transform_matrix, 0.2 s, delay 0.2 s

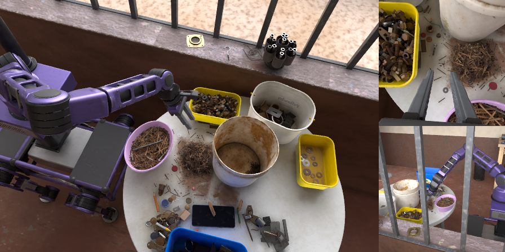R 582 128 102, 43 1 -90, 1 -100 0, 31. Camera 702 -394 1042, -11 47 -88, 96 28 3
matrix: 0.901 0.015 0.434 0.582 0.012 -1.000 0.008 0.128 0.434 -0.002 -0.901 0.102; gripper: 0.031

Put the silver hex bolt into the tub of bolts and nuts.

matrix: 0.885 -0.123 0.449 0.616 -0.111 -0.992 -0.055 0.161 0.453 -0.001 -0.892 0.098
